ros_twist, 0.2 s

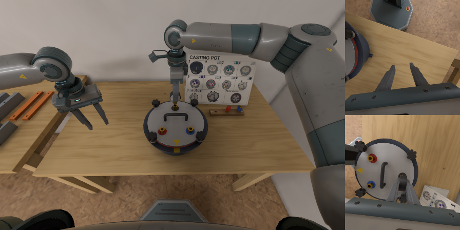R 589 -1 209, 0 0 -100, 100 5 0, 21. L 444 322 181, 0 -1 -100, -48 88 0, 52. Base. Camera 133 4 606, 65 1 -76, 2 -100 0

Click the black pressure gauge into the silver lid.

right_twist: {linear: {x: -0.002, y: -0.008, z: -0.041}, angular: {x: 0.00, y: 0.00, z: 0.00}}
right_gripper: {position: 0.000}
left_twist: {linear: {x: 0.000, y: 0.000, z: 0.000}, angular: {x: 0.00, y: 0.00, z: 0.00}}
left_gripper: {position: 0.052}
cmd_vel: {linear: {x: 0.000, y: 0.000}, angular: {z: 0.00}}
